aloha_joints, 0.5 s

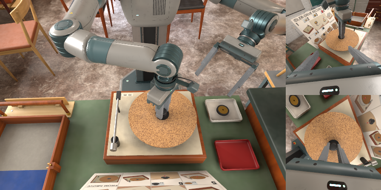R joints 92 9 -86 79 -89 95 17, 651 27 920, 0 0 -100, 79 -61 0, 30. L joints 48 64 -35 131 -102 58 9, 579 214 995, 54 -62 -57, -75 -66 0, 128. Torso joints 620. Base. Camera 1012 -30 1514, -60 -2 -80, 1 100 -4
[0.834, 1.114, -0.612, 2.278, -1.779, 1.019, 0.162, 1.00, 1.607, 0.164, -1.501, 1.370, -1.553, 1.650, 0.297, 0.24, 0.620, 0.000, 0.000, 0.000]

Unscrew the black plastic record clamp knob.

[0.834, 1.115, -0.612, 2.279, -1.780, 1.019, 0.163, 1.00, 1.605, 0.165, -1.493, 1.373, -1.557, 1.659, -0.986, 0.00, 0.620, 0.000, 0.000, 0.000]
